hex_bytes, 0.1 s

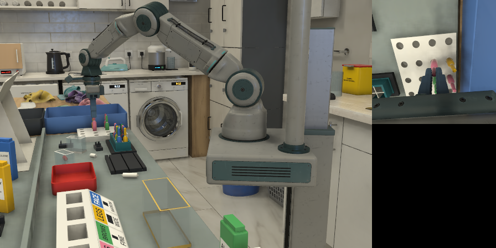R -371 293 1539, 0 100 1, -30 -1 95, 7. Base. Camera 381, 0 21 98, 100 1 0

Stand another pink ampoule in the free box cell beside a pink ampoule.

7EB7C872E800800800F15800800800
